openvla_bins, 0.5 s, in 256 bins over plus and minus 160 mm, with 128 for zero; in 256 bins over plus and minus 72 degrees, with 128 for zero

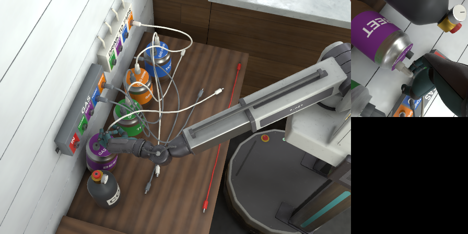R -244 48 1315, -50 -70 51, -86 43 -26, 31, tips 15 25 122, 24 71 123, 7 70 123, -8 31 79, -18 32 70. Base. Camera 2155, 0 -49 -87

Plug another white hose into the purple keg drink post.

123 131 125 128 128 128 82 128 128 128 128 128 128 128 128 128 128 128 128 128 128 128 128 128 128
